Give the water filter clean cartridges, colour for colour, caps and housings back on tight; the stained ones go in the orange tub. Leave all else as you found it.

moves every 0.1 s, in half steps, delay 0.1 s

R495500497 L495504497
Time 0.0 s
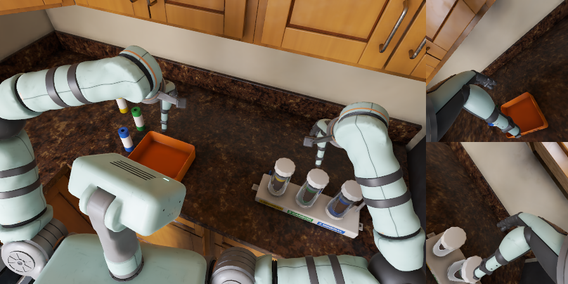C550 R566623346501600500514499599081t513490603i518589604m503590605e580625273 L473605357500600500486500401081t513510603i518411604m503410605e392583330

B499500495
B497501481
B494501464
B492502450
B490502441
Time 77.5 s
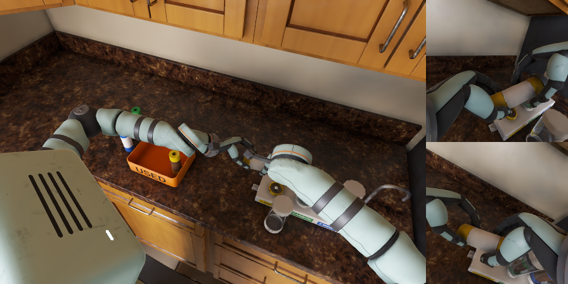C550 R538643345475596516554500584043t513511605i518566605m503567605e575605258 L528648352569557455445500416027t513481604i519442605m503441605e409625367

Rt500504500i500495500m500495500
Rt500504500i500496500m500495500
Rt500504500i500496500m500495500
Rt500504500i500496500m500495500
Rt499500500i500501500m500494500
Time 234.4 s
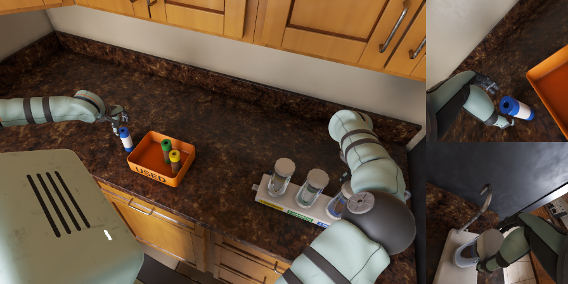C550 R598651331500600500557500418069t513498604i517580605m503580605e556587283 L419661399500600500483500401057t512496604i517426605m503426605e345606343

hold
L494504501
hold
hold
L496504499
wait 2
R492500501t500506500i500495500m500494500 L494520501
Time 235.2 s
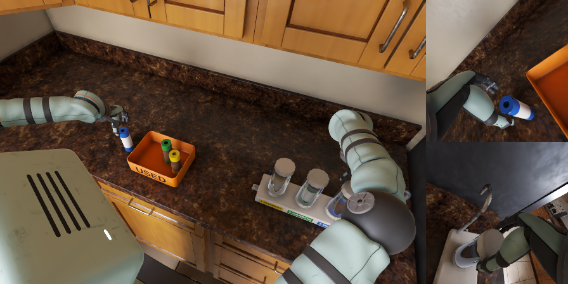C550 R598651331500600500557500418069t513498604i517580605m503580605e556587283 L419662399500600500483500401057t512496604i517426605m503426605e345606343

R490500503500498500500t500512500i500489500m500489500 L494538501
R492500503500496500500t500512500i500489500m500488500 L494542501
R494500501500496500500t500509500i500495500m500498500 L494536501
R496500499500494500500t501519498i500488499m500495499 L496522499
R496500499500488500500t502532494i500480498m501490498
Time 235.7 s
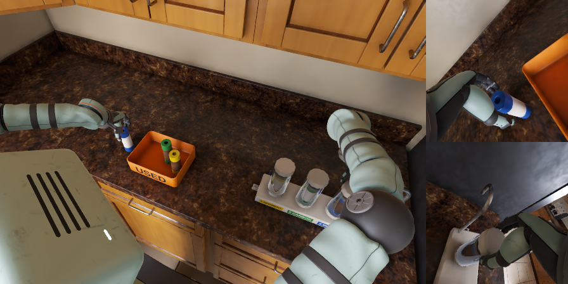C550 R597651332500600500559500419053t513507604i517572605m503572605e556587283 L418670399500600500483500401057t512496604i517426605m503426605e345609344

R495500497500474500500t502533493i500478497m501488498
R495500497500456500500t502535492i500475496m501486498
R498502498500424500500t499534491
R498502498500396500500i500476496m501488498
R498502500500382500500t496532492i500479496m501490498
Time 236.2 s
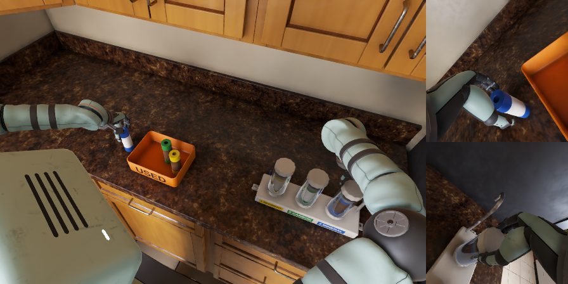C550 R597651331500600500589500454049t517509605i518571605m502570605e561585274 L418670399500600500483500401057t512496604i517426605m503426605e345610344

R496502501500380500500t496528494i499482497m501491498
R496502499500380500500t498525495i499485498m501492498 L496504501
R495502497500382500500t499521497i499488499m501493499e532536404
R495502497500384502500t500518498i500490499m501494499
R495502497500384502500t500517498i500491499m501495499
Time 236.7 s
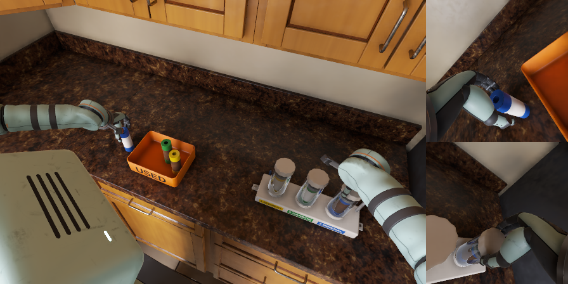C550 R596650332499600499574501568051t512507604i518571605m503571605e574592243 L418670399500600500483500401057t512496604i517426605m503426605e345610344

R495502497502388500500
R497502496502392500500t500520497i499488499m501493499
R497502496500390502500t501526496i499483499m501491499
R498500498500386502500t501530494i499481497m500489498
R496500499502382502500t501531493i499480497e511564575 Le510506515
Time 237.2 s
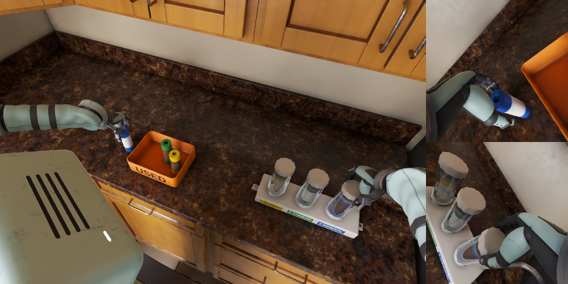C550 R596650331501600498489502599050t513508604i518571605m504571605e576598239 L418670399500600500483500401057t512496604i517426605m503426605e345610344

R494500499502382502500e506578604
R496502499503414504500t500530494 Le514502514
R494502499500464502500t500527495i499483498m501491499e493534550 L496504501500500500500
R494502499500492500500t499525496i499484498m501492499
Rt499522496i499487498m501493499
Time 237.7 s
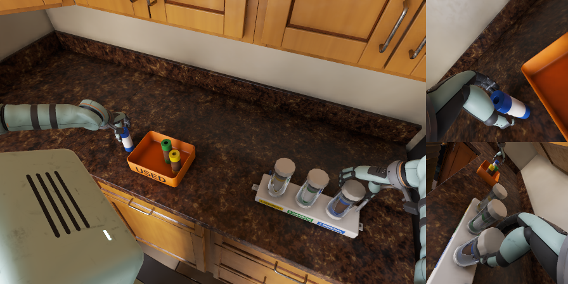C550 R597650331500600500426500568050t513508605i519570605m503571605e577611255 L418670399500600500483500401057t512496604i517426605m503426605e345609345

Rt499519497i499488499m501494499
R494502499t499518498i498489499
Rt499512500i499493500m500496500 Lt500496500i500504500m500504500
R494502499500502500500t500503500i500498500m500499500 Lt500495500i500505500m500505500
R494502499500504500500t501500500i501501500m500501500 Li500505500m500505500
R494502499500504500500t500499500i500502500m500502500e499516508 Lt500496500i500505500m500505500
R496502499500510500500t500499500i500502500m500503500e503522506 Lt500496500i500505500m500505500
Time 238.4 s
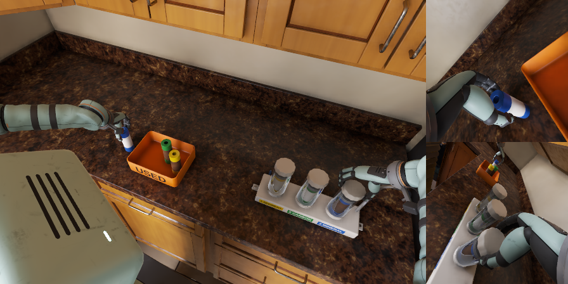C550 R596650331500600500427500568053t513506604i519571605m504571605e577611255 L418670399500600500483500401049t512492605i517430605m503430605e345610345

R496504499500526500500t500499500i500503500m500503500e504520483 Lt500496500i500505500m500505500
R493502497500548500500t500494500i500506500m500506500 Lt500496500i500505500m500505500
R493498497500582500500i499504500m500504500 Lt500496500i500505500m500505500
R496500499500608498500t500497500m500502500 Lt500496500i500505500m500505500
R496500499500616498500 Lt500496500i500505500m500505500
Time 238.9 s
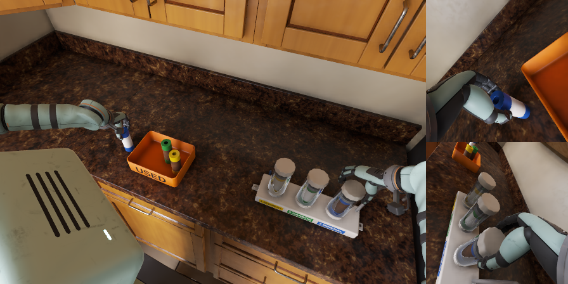C550 R596651331500600499459501591064t513500605i519577605m504577605e578612245 L418670399500600500483500401037t512486605i517437605m504437605e345609345

R496500501500616500500t500502500 Lt500496500i500505500m500505500
R494500503502618500500 Lt500499500i501500500m500505500
R496500501500618498500 Li500501500m500501500
R496500501500618498500 Lt501488498i500507498m500503499
R498500500500620498500 Lt502479495i499513497m500505498
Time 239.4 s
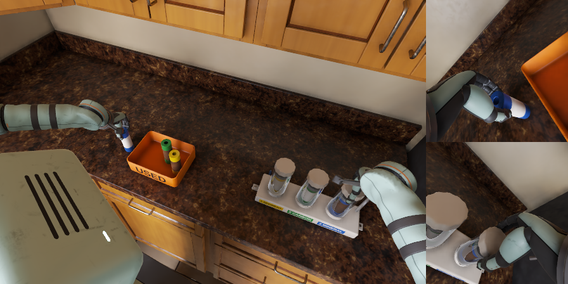C550 R596651331499600499563501578064t513501604i518577605m504577605e577604239 L418670399500600500483500401031t512485605i518441605m503442606e345609345

R498498500500620498500 Lt502481495
R496500499498618498500e476478597 L496496501t501481495i500512497m500507497
R496500499496618499500 L496480499500502500500i500513496m500508497
R496496499497612496500 L498464498500504500500t501481495
R493496497498592498500 L504456499500504500500i499513496
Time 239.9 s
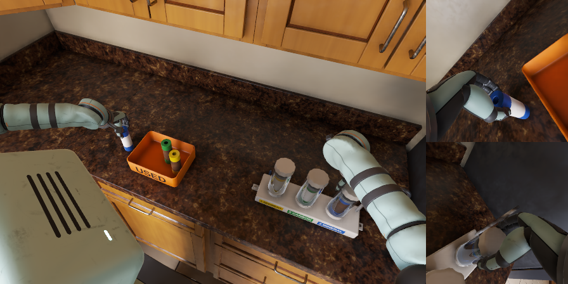C550 R597651332499600501594501467063t513501604i518577605m504577605e570597267 L418667399500600500482500402027t513482604i518443605m503442605e345608344

R493500497496574501500e451474578 L510454500500506500500t501478494i499514496m501509497
R493502497498566500500e433456581 L514456500500506500500t501476492i499515495
R496492499502548498500e445470563 L531452501500510498500t502474492i499516495m501510497
R498490500501522496500e476498530 L557446503500514498500
Re498512510 L585450503500518500500t502475492
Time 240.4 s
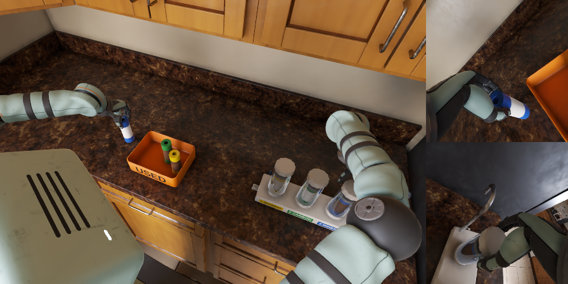C550 R597651332499600500560501420063t513501604i518577605m504577605e557588282 L423655399500600500476500403026t512481604i518443605m503442605e347606345

L605460500502522500500
L615478495502524500500
L616490490500524500500e610508560
L617500486500526498500e615508551
L618508480502526498500
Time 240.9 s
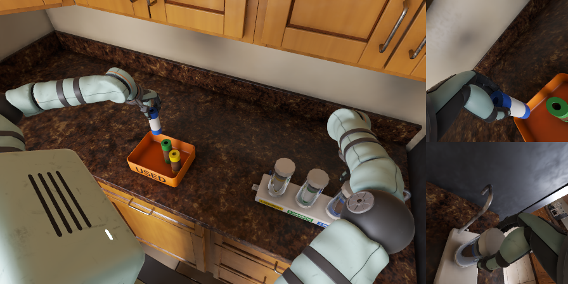C550 R597651332500600500558500419063t513501604i518577605m504577605e556587283 L452645399499600500457499410026t512482604i518443605m503442606e367608359

L615518472502526498500
L612522467500528498500
L609524459500528498500
L606528454502526498500
L603534448502524498500
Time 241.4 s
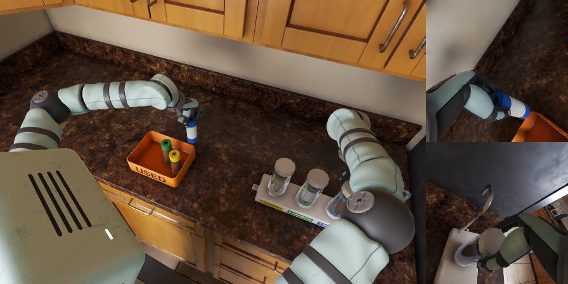C550 R597651332500600500559500419063t513501604i518577605m504577605e556587283 L485649392499600500435499424026t512482604i518443605m503442606e393613367

L600536442502524498500
L596538439500524498500
L590540438500522498500
L578540442502518498500
L565538448502514498500
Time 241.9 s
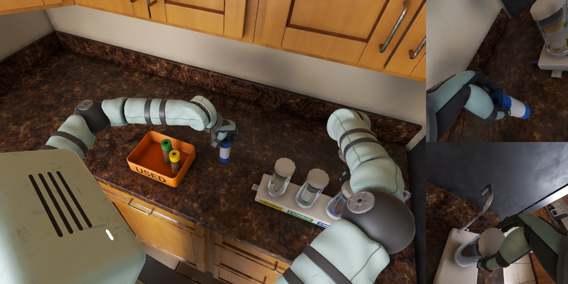C550 R597651332500600500559500419063t513501604i518577605m504577605e556587283 L514658376499600500420499440026t512482604i518443605m503442606e417620365

L546534459500510498500
L530530471500506498500
L514520484
hold
L496502499
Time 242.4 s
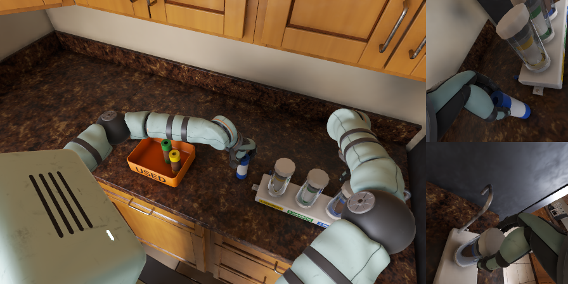C550 R597651332500600500559500419063t513501604i518577605m504577605e556587283 L527666367500600500415500447026t512482604i518443605m503442606e429625361

hold
hold
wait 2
R495498495 L496498499
hold
hold
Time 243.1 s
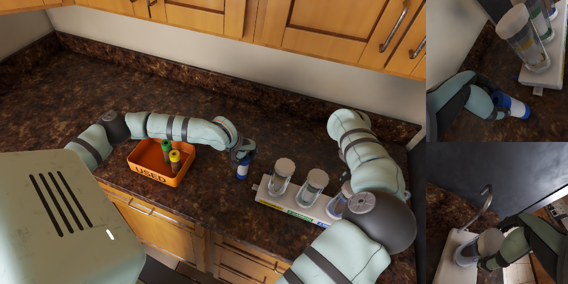C550 R597650331500600500559500419063t513501604i518577605m504577605e556587283 L527666367500600500415500447026t512482604i518443605m503442606e429625361

Ri500499500 Lm501511496
R494502499500498500500t499505500i500495500m500495500 L496508499
R494502501500496500500 L496516499500502502500
R496500499500494500500t500505500i500495500m500495500 L496516499
R496500499500488500500t500505500i500496500m500496500 L498514498
R494500499500474500500t500505500m500498500 L497510496
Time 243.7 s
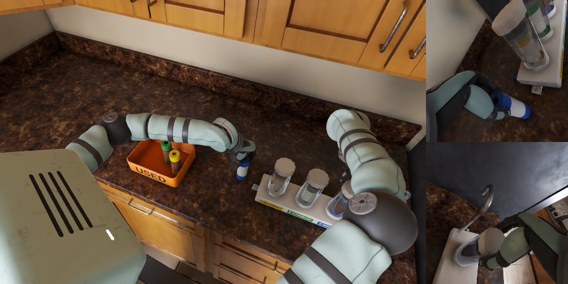C550 R597651331500600500561500420055t513505604i518573605m504573605e557587282 L527669367499600501415499448026t512482604i519443605m504442606e429626361

R494500499500456500500t500516499i500491499m500495499 L495508497
R495500497500426502500t501525497i500484499m500492499
R495500497500398502500t501526496i500483498m500491498
R495500497500384500500t500526496i499483498m500490499
R496500499500380500500t500524496i499484498m500491499
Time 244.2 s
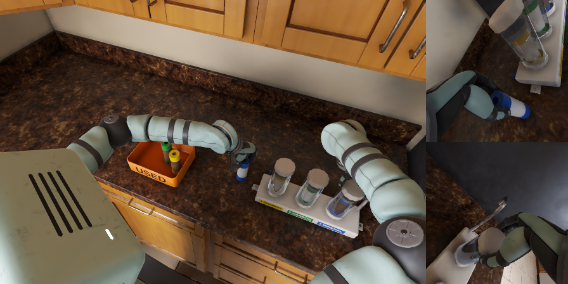C550 R597650332500600500594500465050t514507605i518570605m503571605e564585268 L527670367499600501415499448026t512482604i519443605m504442605e430627361

R494500499500382502500t499522497i499486499m500492499
R493500497500382502500t499519498i500487499m501493499
R495502497502384502500t499517498i500489499m501494499e522534418
R495502497502386502500t499515498i500490499
R495500497500388502500
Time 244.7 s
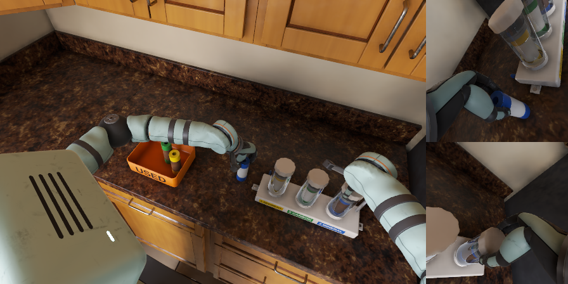C550 R596650332500600499572501569051t513507605i518570605m503571605e574592243 L527670367499600501415499448026t512482604i519443605m504442605e429627361

R495500497500390502500m500494499
R497500496502390502500t499514498 Lt503475492m500511495
R497500496502386502500
R496498499500382502500t498513499e512570577
R494498499500382502500i499491499e502584607
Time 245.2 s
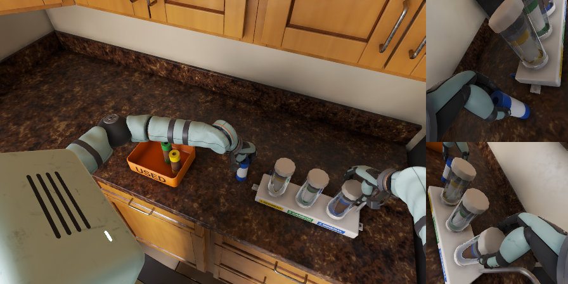C550 R596650331501600499475501597051t514507604i518571605m503571605e577601242 L527670367499600501415499448026t513482604i519443605m504443605e429627361

R493500497503416504500t498512499m500495499
R493502497500464502500
Rt498513499
Ri500492500
Rt498512499i500493500m501496500 Lt502477493i498514496m500509497
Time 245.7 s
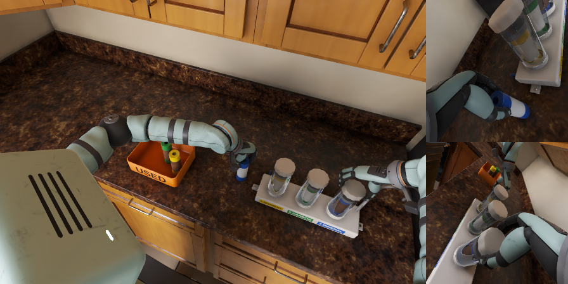C550 R596650331500600500425500566051t513507604i518570605m503571605e577611255 L527670367499600501415499448026t513482604i518444605m504443605e430627361

R495500497500504502500t499505500i500497500m500498500e500518516 Lt501489498i499506499m500504499
R496500499500510502500t500499500i499500500m499500500e502522510 Lt500501500i501500500m501500500
R494502499500524500500i500501500m500501500 Li501499500m500499500
R496500499500544500500t501498500i500502500m500502500e507516469 Lt500501500i501499500m500498500
R498500498500572500500t500498500i500502500m500502500 L496502499t500501500i500498500m500498500
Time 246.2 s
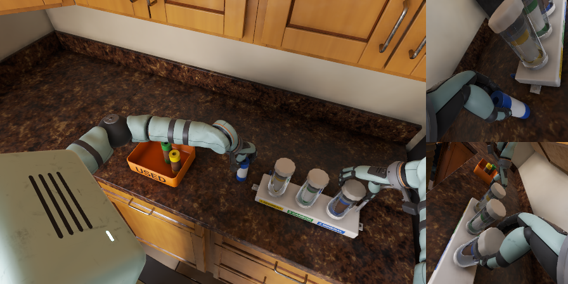C550 R596650331500600500431500573054t513505604i518571605m503572605e577613253 L527670367499600501415499448029t513484605i519442605m504442605e430627361

R496500499498598498500t501496500i500504500m500504500 Lt500503500i500496500m500496500
R494500499500612498500t500497500i500505500m500504500 Lt500509500i499490500m500491500
R494500499502616498500 Lt500511500i499486500m500487500
R494500501500616500500i500502500
R496500503500616500500 Lt500504500
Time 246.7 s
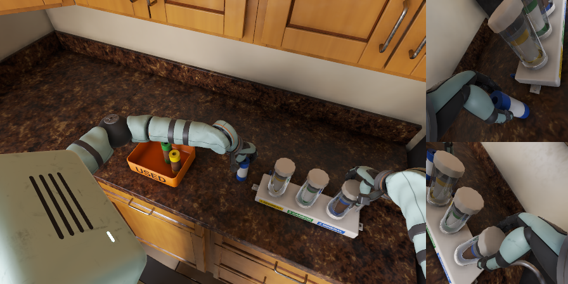C550 R597650331500600499515501599062t513502604i518577605m503576605e578607237 L527670366499600501415499448045t513491605i518433606m504433605e429627361

R496500501500618500500
R496500501500618498500
R498500500500618498500 L496488499
R498500498498620498500 L496472499
R496500499496618499500e471474602 L496464499500496500500
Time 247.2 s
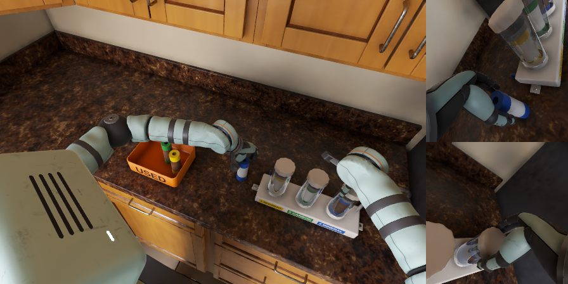C550 R597650332499600501598501521063t513501604i518578605m503577605e575602254 L527668367499600501415499448056t513495605i518426605m504427605e430625361

R496500499496616499500 L496464499498494498500
R495496497498602498500 L494472499493496495500
R491500497498580498500e457476577 L492482499489496492500
R491502497498568500500e441458580 L492486501486496490500
R496496499500560498500e434462575 L492484501482496487500
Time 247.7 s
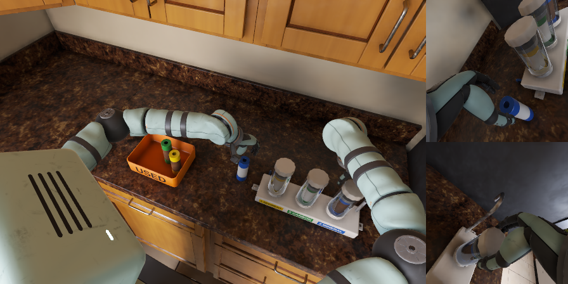C550 R597651331499600500579500439063t513501604i518578605m503577605e566594273 L527661367502600496417499444056t513495605i518426605m504427605e428622362

R498490500501534496500 L488478504468494477500
R496494499500510498500 L483472507457492468500
L481472505450490463500
L481472505450490461500
L479476507456490464500
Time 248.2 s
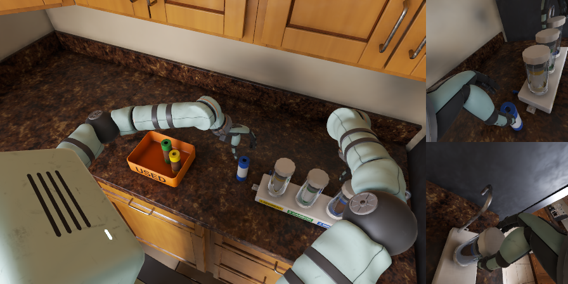C550 R597650331499600499559500420063t513501604i518578605m503577605e557587282 L525654367526590465421500439056t513495605i518426605m504427605e418629365

L479480505463492469500
L482482503472494476500
L486486502481496483500
L492494499491498491500
hold
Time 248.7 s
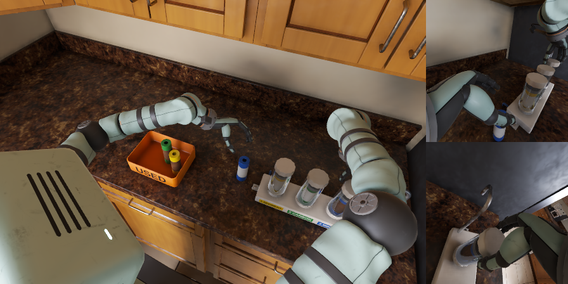C550 R597650331499600499560500420063t513501604i518578605m503577605e557587282 L522647368550566443425500434056t513495605i518426605m504427605e408639365

hold
hold
Rt500501500i500499500
R496500499502500498500t500506500i500495500m500495500
R496500499502498498500
R495498497502496498500i500495500m500495500
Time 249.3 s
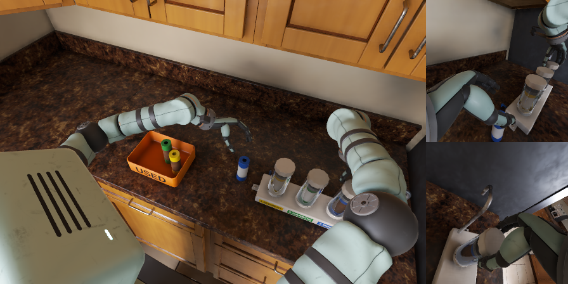C550 R597650331500600500560500420058t513504604i518575605m503575605e557587282 L522647368551564443425500433056t513495605i518426605m504427605e408639365

R495498497502490500500t499501500i500499500m500499500
R496500499502476500500t500508500i500495500m500498500
R496500499500456500500t500519498i499489499m500495499
R495500497498424500500t501528496i499484499m500492499
R495500497500396500500
